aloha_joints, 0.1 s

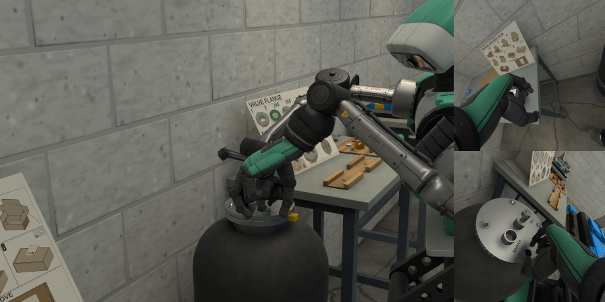R joints 105 12 -113 85 -88 105 -12, 473 -83 38, 1 0 -100, -14 -99 0, 13, tips 17 27 106, 17 67 108, 7 44 68, -10 41 59, -22 40 53. L joints 135 114 -96 137 82 -90 31, 339 399 232, 0 -1 -100, -99 -17 1, 44, tips 15 -17 125, 24 -76 125, 6 -77 125, -10 -40 66, -22 -39 60. Torso joints 251. Base. Camera 100 1230 567, 34 -91 -26, -94 -34 -3
[2.350, 1.986, -1.667, 2.391, 1.423, -1.569, 0.549, 0.46, 0.015, -0.017, 0.125, 0.024, -0.076, 0.125, 0.006, -0.077, 0.125, -0.010, -0.040, 0.066, -0.022, -0.039, 0.060, 1.834, 0.213, -1.980, 1.481, -1.528, 1.841, -0.211, 0.14, 0.017, 0.027, 0.106, 0.017, 0.067, 0.108, 0.007, 0.044, 0.068, -0.010, 0.041, 0.059, -0.022, 0.040, 0.053, 0.251, 0.000, 0.000, 0.000]

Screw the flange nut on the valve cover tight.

[2.350, 1.986, -1.668, 2.392, 1.423, -1.569, 0.550, 0.46, 0.015, -0.017, 0.125, 0.024, -0.076, 0.125, 0.006, -0.077, 0.125, -0.010, -0.040, 0.067, -0.021, -0.040, 0.059, 1.900, 0.281, -2.026, 1.697, -1.721, 1.725, -0.482, 0.14, 0.017, 0.028, 0.106, 0.017, 0.067, 0.108, 0.007, 0.044, 0.074, -0.010, 0.040, 0.064, -0.021, 0.039, 0.058, 0.251, 0.000, 0.000, 0.000]
